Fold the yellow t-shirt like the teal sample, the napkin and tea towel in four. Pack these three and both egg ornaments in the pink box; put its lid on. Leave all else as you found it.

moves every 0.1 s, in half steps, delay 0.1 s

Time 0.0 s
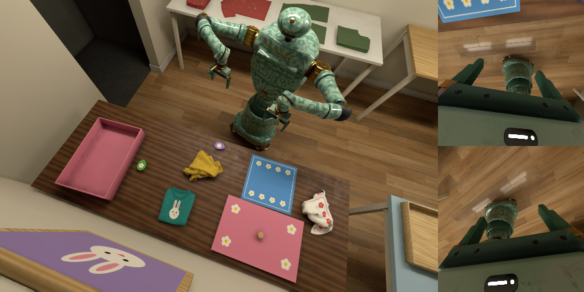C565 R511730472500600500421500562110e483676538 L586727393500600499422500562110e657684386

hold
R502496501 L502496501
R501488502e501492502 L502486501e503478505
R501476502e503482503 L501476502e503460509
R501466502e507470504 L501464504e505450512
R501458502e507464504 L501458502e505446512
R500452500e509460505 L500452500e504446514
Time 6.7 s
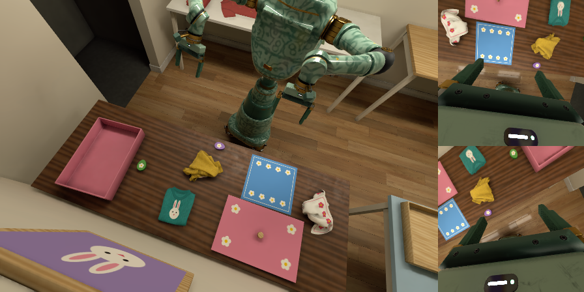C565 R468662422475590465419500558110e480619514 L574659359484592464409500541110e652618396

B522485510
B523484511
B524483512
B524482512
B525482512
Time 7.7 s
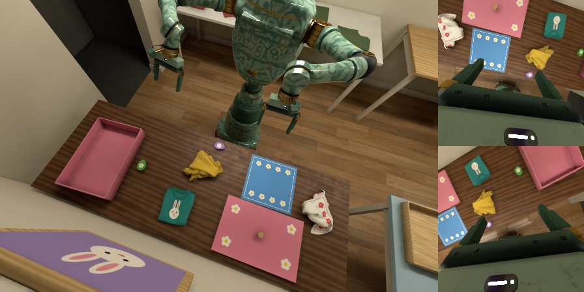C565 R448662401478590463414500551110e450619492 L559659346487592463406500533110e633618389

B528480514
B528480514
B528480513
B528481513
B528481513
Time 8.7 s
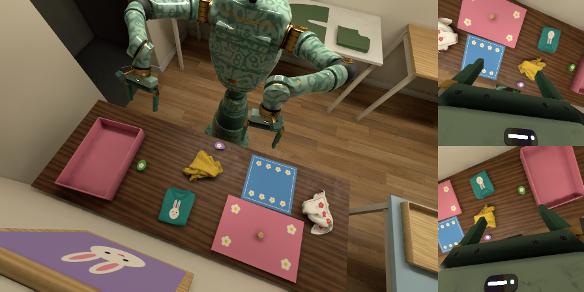C565 R426662373481590461410500543110e420619464 L542659329491592462403500524110e611618380

B524483511
B523484511
B522484511
B520485510
B519486509
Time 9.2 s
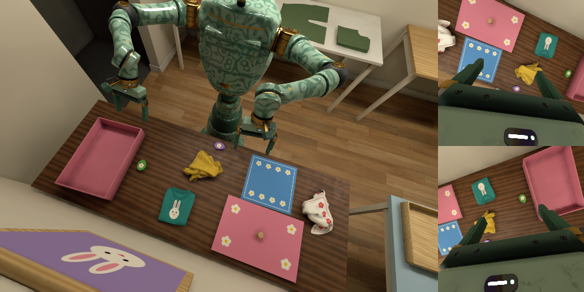C565 R417662359483590460408500539110e408619451 L534659321493592462402500519110e603618375

B518488508
B517489508
B515489508
B514490507
B513491506
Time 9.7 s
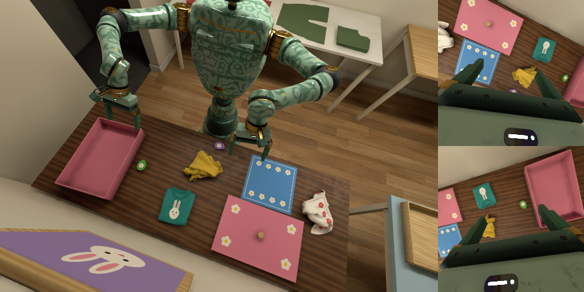C565 R411662349484590459407500536110e399619441 L530659315494592462401500516110e596618371

B511492505
B509494504
B507495504
B506496503
B504497502
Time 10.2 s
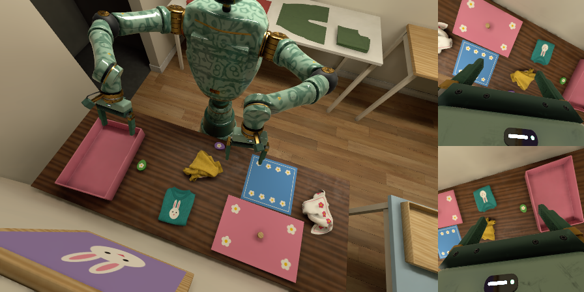C565 R407662343485590459406500534110e394619435 L527659311495592461401500515110e592618369

B502498501
hold
hold
hold
hold
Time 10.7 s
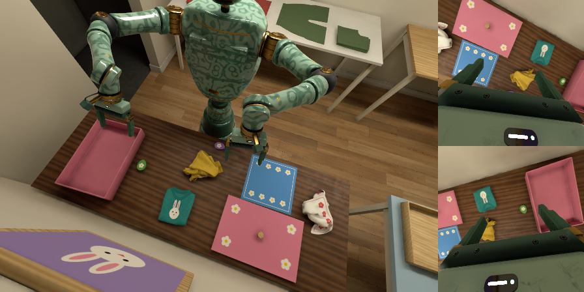C565 R407662342485590459406500533110e393619434 L526659311495592461401500514110e591618368

hold
hold
hold
R501500502 L501500502
R500508500e500506500 L500508500e501514498
R500522500e500516500 L500522500e499530496
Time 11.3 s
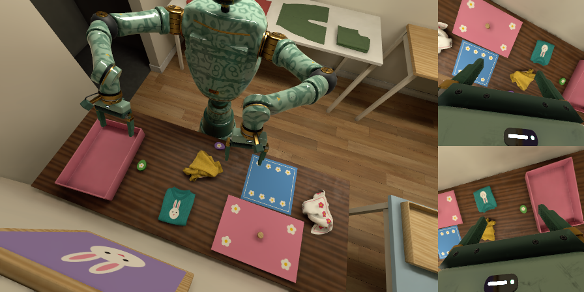C565 R407662342485590459406500533110e393619434 L527659311495592461401500514110e592618368

R500538500e498530499 L500538500e500546494
R500546500e496542499 L500548500e502556492
R500554500e495548496 L500556500e503560490
R500560500e493550496 L500560500e503560490
R500552500e495544496 L500552500e502552492
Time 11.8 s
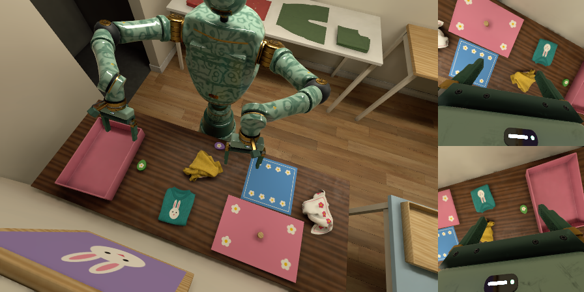C565 R407672342485590459406500534110e392628433 L527670311495592461401500514110e592630367

R500546500e495540496 L500546500e502548492
R501540502e495538496 L499540502e502544492
R501534502e495534496 L499534502e502538494
R499532502e495534496 L501532502e502538494
R500536500e495538496 L502536501e502542492
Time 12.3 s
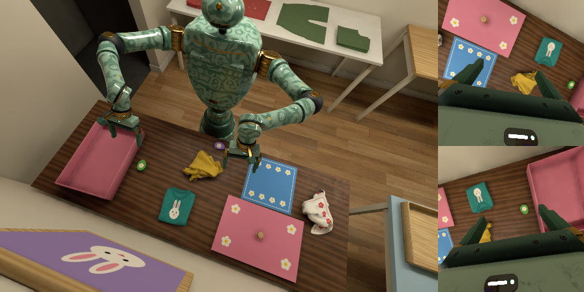C565 R407685342485590459406500534110e390639433 L526683310495592461401500514110e593642365

R500542500e493540496 L500542500e502546492
R502536501e495536496 L499536502e502540492
R501530502e494534498 L501532502e502538492
R501524504e494532498 L501524502e502536494
R501512502 L501512502e501520496
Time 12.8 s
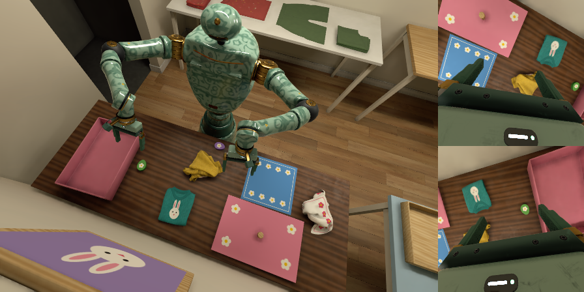C565 R407695342485590459406500534110e388649432 L526693311495592461401500514110e594654363

Le502510499
hold
hold
hold
hold
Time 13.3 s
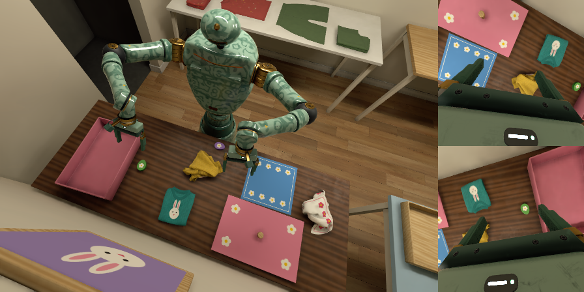C565 R407696342485590459406500533110e388651432 L527694311495592461401500514110e594657363

hold
R506500502499500498500
R515502498499502491500
R524506497498504485500
R535510494498506479500e501504498
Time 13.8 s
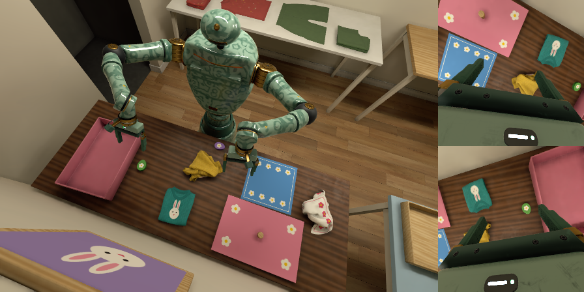C565 R408697342488590458406503534110e388651432 L527694311495592461401500514110e594657362

R544512493496510472500e501504496
R555508492496512465500e502506492
R566508491498514460500e502508492
R574504489498518451500e504510489
R583502488501520444500e500518492
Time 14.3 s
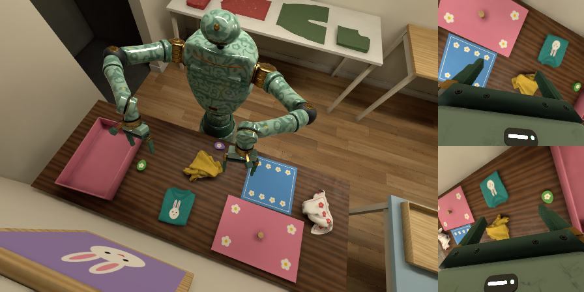C565 R421699340509590456414529542110e388653430 L527694311495592461401500514110e594657362

R590496488502524438500e501520490
R592486486507530431500e503518490 Le500502500
R595476485511534424500e500518492
R593466483517538417500e504520487
R584456478523540413500e504522487
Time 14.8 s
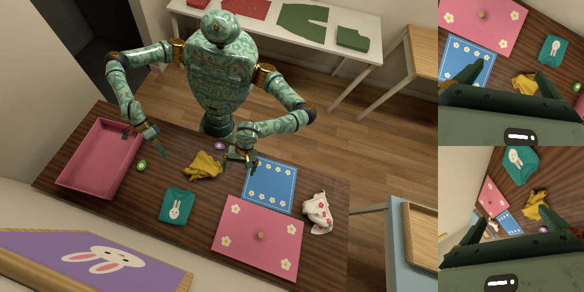C565 R445697336547575453457566562110e389657428 L527694311495592461401500514110e594657362

R575448473528544408500e504524487
R562444467536548402500e501532490
R545438462542550398500e504528487
R524440455547550395500e503530490
R505446449554554391500e503532490
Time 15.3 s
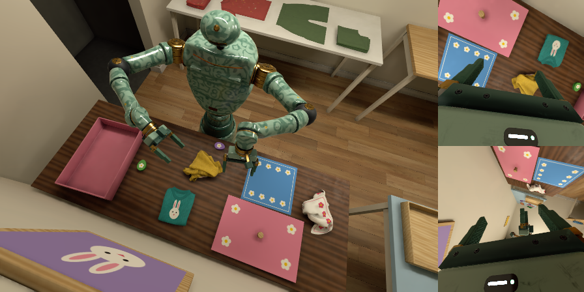C565 R462684327573536442541544580110e390663424 L527694311495592461401500514110e594657362

R486464443559554390500e506532487
R468482440564554386500
R451502441567556384500
R441526446568556387500
R435550453572558388500
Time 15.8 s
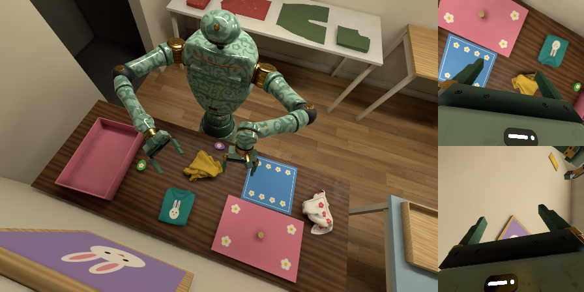C565 R457676312557505418568441543110e392670421 L527694311495592461401500514110e594657362

R435572466570558394500
R437588479571560396500
R447594494569562404500e509516492
R459596511567562412500e512506489
R472590525563560423500e512498489
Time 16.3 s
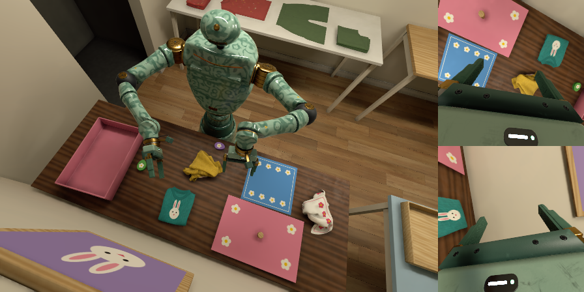C565 R441695304520527406484406470110e394677419 L526694311495592461401500514110e594657362

R480582538563560431500e512492487
R489572549560558441500e512488487
R497560558557556451500e515484486
R505548564555554458500
R510538570552550466500
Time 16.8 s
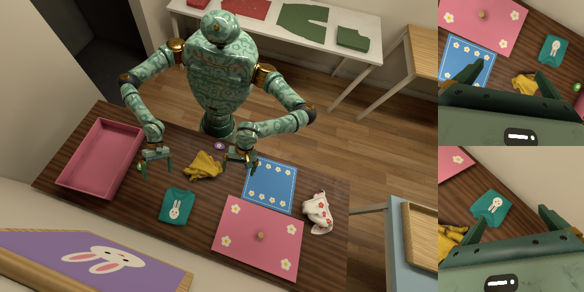C565 R436715313503565424421454458110e397676416 L527694311495592461401500514110e594657362

R512530571548546473500
R514522571546542479500
R516512570543538482500
R517506566540534485500e514486488
R515500561536530490500e511488493
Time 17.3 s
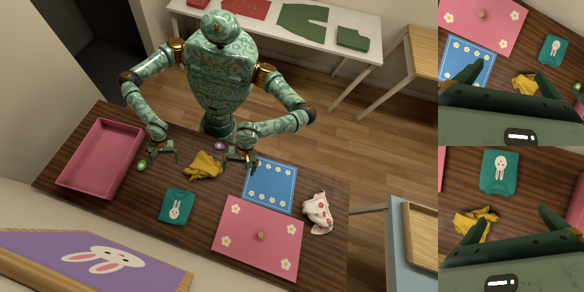C565 R440724333499593463401495489110e400670413 L527694311495592461401500514110e594657362

R514498557533526493500e511488493
R513494548528522496500e511488493
R511494541524518497500e507490496
R508492534520514498500e508494494
R506492527515510500500
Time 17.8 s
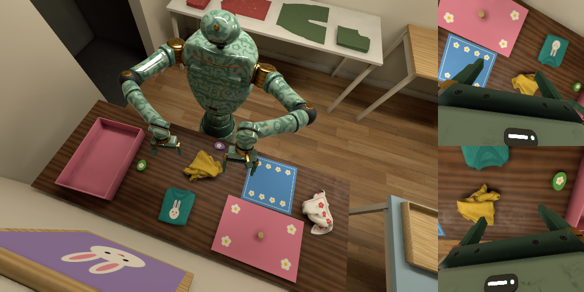C565 R443724346500599489401501511110e402667412 L527694311495592461401500514110e594657362

R506494523513508500500
R504496514
R500498506504502501500
hold
hold
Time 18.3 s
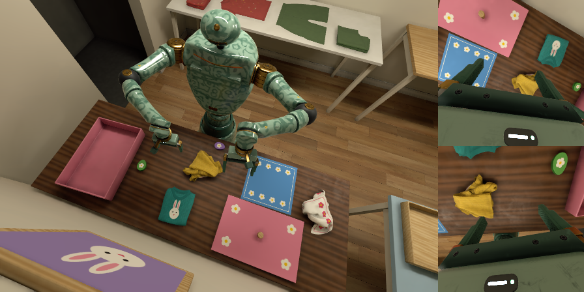C565 R445723352500600500402500519110e403666411 L527694311495592461401500514110e594657362

L498518527505512497500
L494538553512524493500
L493548563515530492500
L494548561513530491500
L496548561513530491500
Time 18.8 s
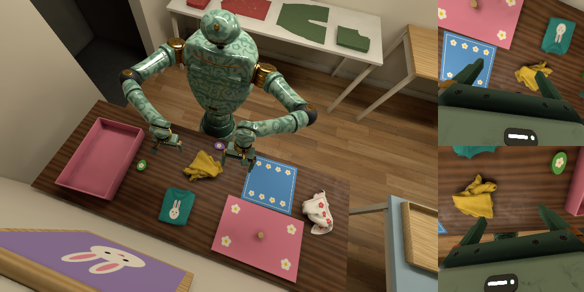C565 R445723352500600500402500519110e403666411 L526701319493595468404503528110e596659363

L495546563515530492500
L494546561515530492500
L494546561515530492500
L496548561514530494500
L496546561514530494500
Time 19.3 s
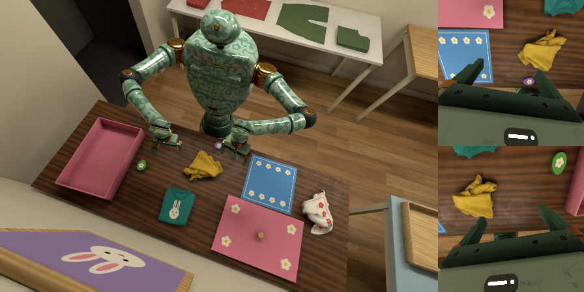C565 R445723352500600500402500519110e403666411 L524714335494598482416505554110e598665363

L496546561515530492500
L496546561515530492500
L496548561515530492500
L497544558513528491500
L499526537510518495500
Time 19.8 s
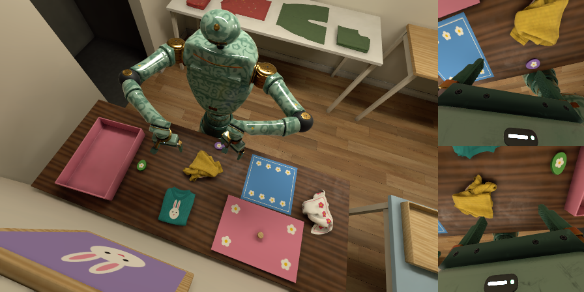C565 R445723352500600500402500519110e403666411 L523726350498600495433502574110e596670361

L500508515
hold
hold
R504512501497488497500 L494508505499504502500
R506528502493474496500 L486520510500508500500
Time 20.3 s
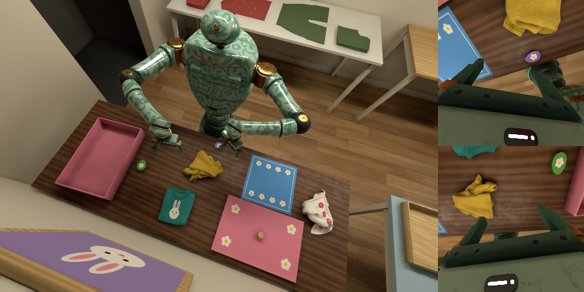C565 R445723352500600500402500519110e403666411 L523730356501600501441500581110e595672361

R506534502491468495500 L483526514498508499500
R506534500492468493500 L483526514498508499500
R506532502492470493500 L485524514500510500500
R508532502491470495500 L486524512500510500500
R508532502491468495500 L486526512500508500500
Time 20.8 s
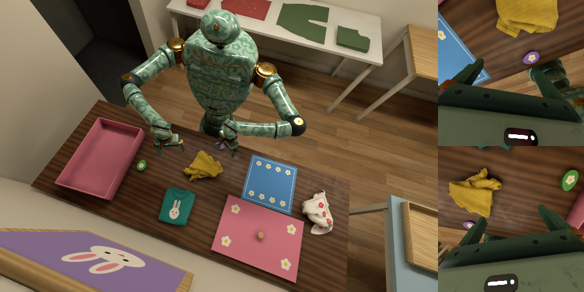C565 R446731352506600494400505492110e400675413 L519737359501600500447500585110e591676359

R506532502491468495500 L486524512499508502500
R506534500489470495500 L485526514499510502500
R508534500489470495500 L485524514500510500500
R508532502491468495500 L485524514500508500500
R508532502491468495500 L485524514500508500500
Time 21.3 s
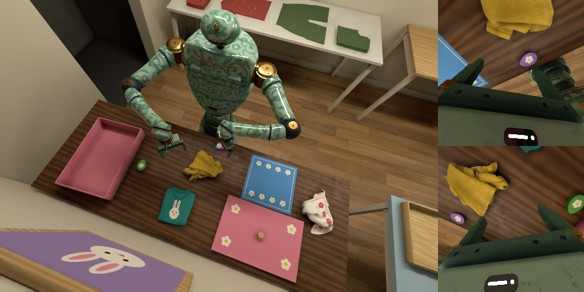C565 R448740352513598487407507463110e397684416 L515744362500600500455500589110e587681358

R508532502492470493500 L485526514500508500500
R506532502492470493500 L486526512500508500500
R506532502491470495500 L486524512500510500500
R508532502491470495500 L485524514500510500500
R507532504491470495500 L486524512499508502500
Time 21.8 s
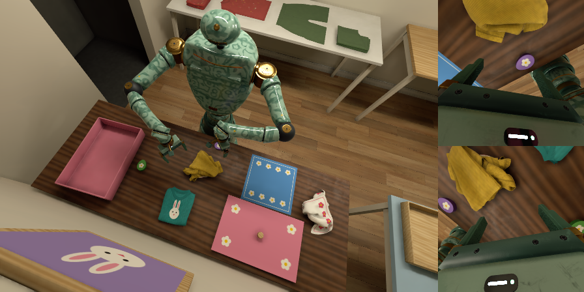C565 R450749352522596485423508437110e396693420 L511751366501600500462500593110e582686357

R507532504491468495500 L486526512499508502500
R508532502491468495500 L485524514500510500500
R508532502491470495500 L485524514500510500500
R508532502491470495500 L486524512500508500500
R509532505491470495500 L486526512500508500500
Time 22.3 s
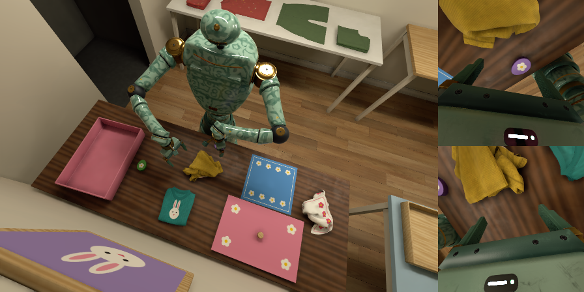C565 R452758352531594485444505417110e397701423 L507758369501600500470500595110e577691357

R507532504491470495500 L486526512500508500500
R507528504491472495500 L486522512499508502500
R503518503495482496500 L493514510499506502500
hold
hold
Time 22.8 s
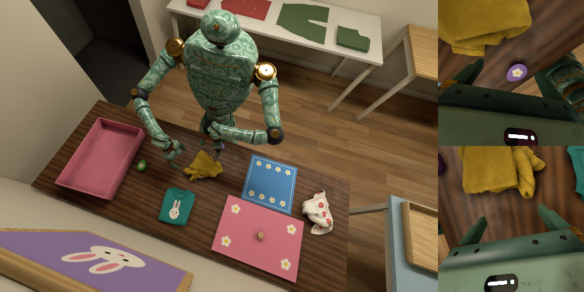C565 R454766353539591487467500406110e399707424 L504764372500600500477500597110e573696358

L500498500
hold
hold
R507500483503500509483 L514500460500496500482
R514500469507500519467 L528502421500490500464
R519500460508498523500 L537504398500488500500
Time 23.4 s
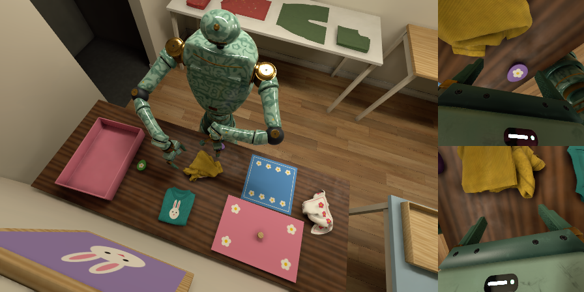C565 R454766352537592487467500406102e400707423 L504764369500600500476500597110e575695358

R516502461508500523483 L537506400500490500476
R514500462508500523500 L531504405500490500500
R512502466508500523500 L529506411498490499500
R511514478504500516500 L519520443498492499500
R507526492 L506536479
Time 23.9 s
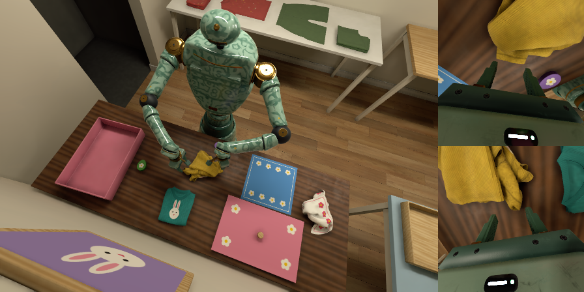C565 R458766342517599495467501406060e416702408 L513765343500600501467500594056e582694359

R504532501 L496544499
R504532501 L493542502
R504528499 L498534501
R504520499 L499522502
R502516501 L500516500
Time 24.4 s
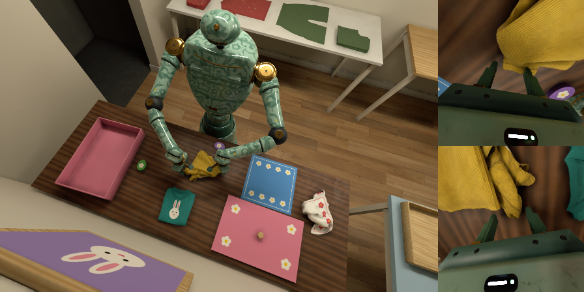C565 R459774340514599496467501406060e422705407 L513775340501600500465500594056e580700360

R502514501 L499514502
R502508501
hold
hold
hold
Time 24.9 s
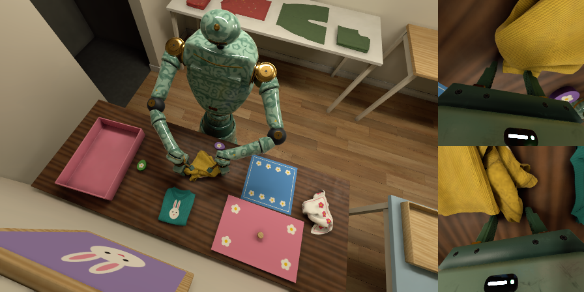C565 R460777340514599495467500406060e423707407 L513779340500600500465500594056e579702361

hold
R500500500 L500504500
R500502500 L500506500
R502504501 L501508502
R502504499 L501510502
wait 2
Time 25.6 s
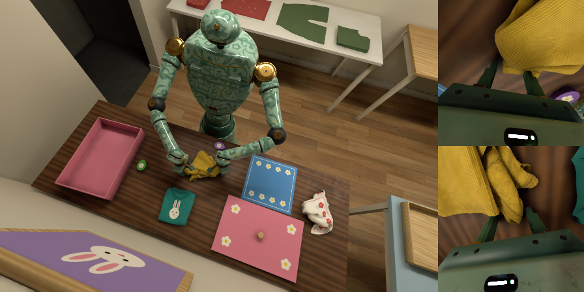C565 R460778340514599495467500406060e424707407 L513779340500600500465500594056e579702361

L500510500
hold
hold
L501508502
R500500500500500500490 L501504502498500499490
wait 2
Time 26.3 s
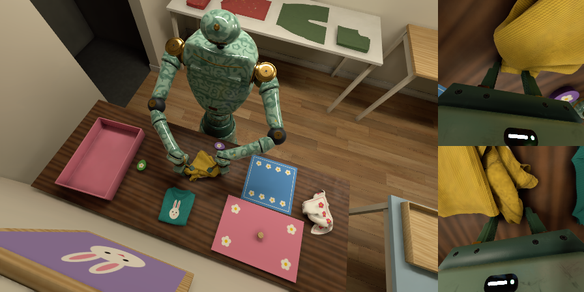C565 R460778340514599495467500406050e424707407 L513779341500600501465499594046e579702361

hold
R500498500500500500490 L502504499498500499491
hold
hold
R500500500500500500490 L502504499498500499490
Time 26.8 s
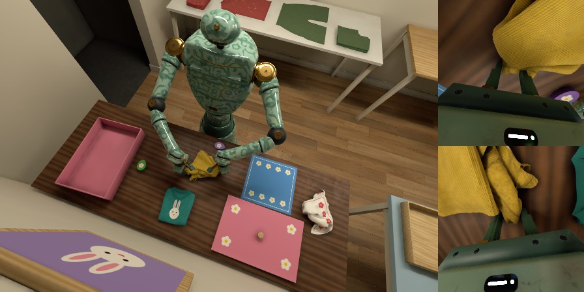C565 R460778340514599495467500406040e424707407 L513779341500600500465500594037e579702361

hold
hold
R502500501500500500490 L502506501501500498490
hold
hold
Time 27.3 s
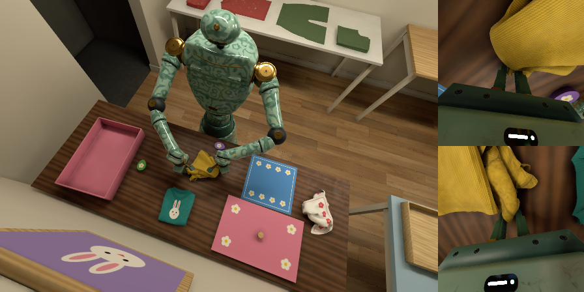C565 R460778340514599495467500406020e424707407 L513779341500600501465500594018e579702361

hold
R500498500500500500490 L502504499498500499491
hold
hold
R500500500
R500500500500500500495 L502506499500500500495
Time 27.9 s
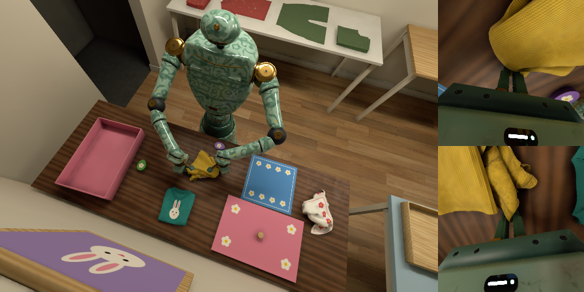C565 R460778340514599495467500406010e424707407 L513779341500600500465500594009e579702361

R500500500500500500495
hold
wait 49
R498488501 L501492498
R493476504 L501480496
R492468506 L499470496
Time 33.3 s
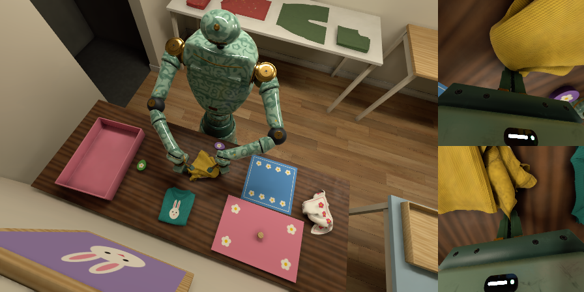C565 R460776340514599495467500406003e423707407 L513778340500600500465500594004e579701361

R491468510 L499464498500502500500
R483460516501502498500 L497456495499510502500
R475450522 L494448492500520506500
R469444526501504498500 L493444489500524508500
R470444529499504498500 L492444491500526508500
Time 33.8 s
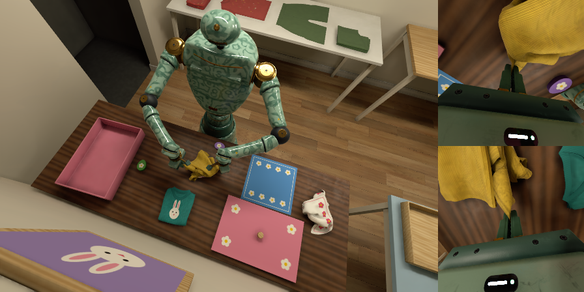C565 R455766344515599495466500406003e414702410 L512766338497600500475499597004e581696360

R470442529499504496500 L492442491498526508500
R470444529501504496500 L493444489498526508500
R469444526501504498500 L491444489500524508500
R468446528501504498500 L492444491500524508500
R468444528499504496500 L492442491500526508500
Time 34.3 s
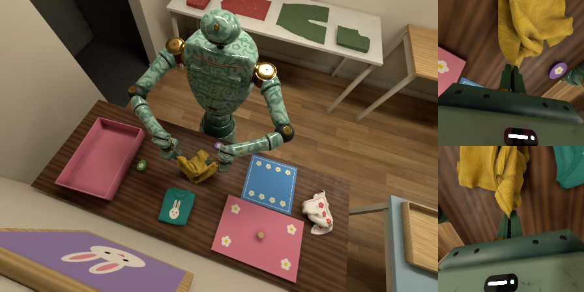C565 R447751351517598493462500407003e401695416 L510751336490599500498499600004e584690359

R473448527 L492446491500524508500
R483466516501502498500 L495466494500514506500
R494488506 L498488499499506502500
L500500500
hold
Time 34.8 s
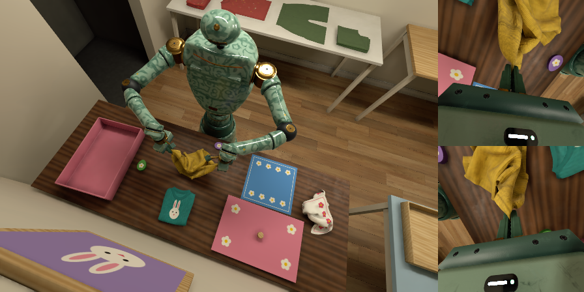C565 R442742356519598492461500408003e394690421 L509742334485599502512500599004e585687358

hold
hold
hold
hold
hold
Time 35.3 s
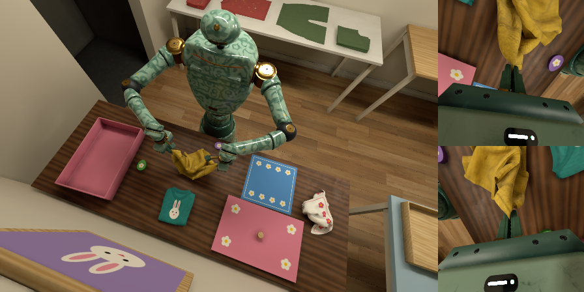C565 R442742356519598493461501408003e394690421 L509743334485599502512500599004e585687358

hold
R502498501
R502490501e502488501 L500490500e499492502
R500476500e503476503 L502476501e499480504
R499462502e505464506 L501462502e500466508
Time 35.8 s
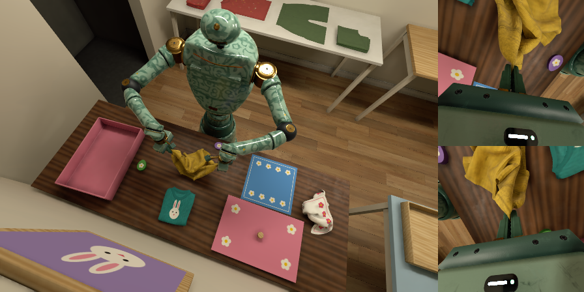C565 R442741355518598493460501408003e394689421 L509741334485599502512500599004e585686358

R501454504e506456506 L501454504e498458508
R501444502e507450504 L499444502e498452508
R500448500e507454504 L500448500e498454508
R500456500e507458504 L500456500e498458508
R499462502e506460506 L500460500e498460508
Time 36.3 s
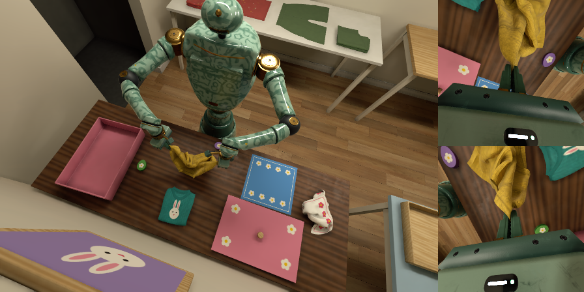C565 R442728356519598493461501408003e396678422 L509728334485599502512500599004e584675360

R499460502e506458506 L500458500e498460508
R500458500e507458504 L499458502e498458508
R500458500e507460504 L501460502e498460506
R500458500e505460504 L502460501e500460506
R501462502e505464504 L500462500e498464506
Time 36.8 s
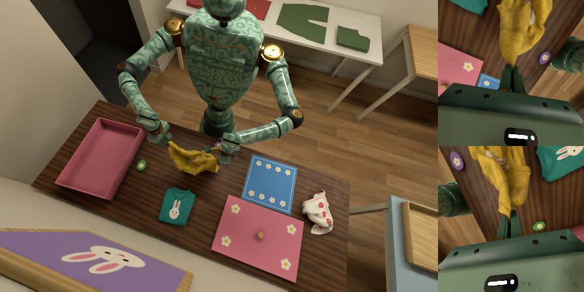C565 R442717355519598493461501408003e398666423 L509717334485599502512500599004e584664362

R501464502e505464504 L499464502e498464506
R500464500e505464504 L499462502e498464506
R500466500e505466504 L502464501e498466506
R500464500e505466504 L500466500e498466506
R499472502e505470504 L500474500e496470505
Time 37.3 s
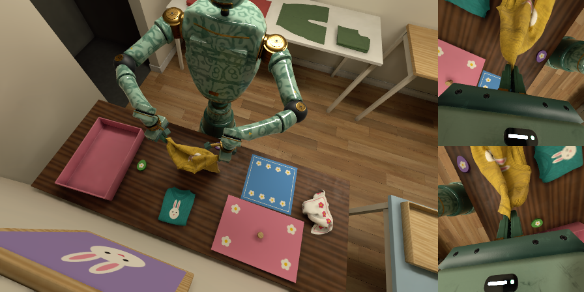C565 R442708355519598493461501408003e399657424 L509708334485599502512500599004e583654364

R499484502e505482504 L500484500e498482506
hold
hold
hold
hold
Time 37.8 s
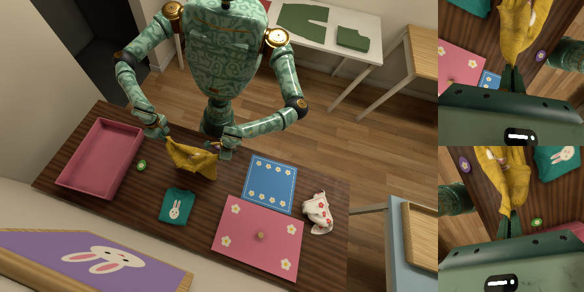C565 R442705356519598493461501408003e400653425 L509705334485599502512500599004e582650364

hold
hold
hold
hold
R494476506497498495500 L503474503502504507500
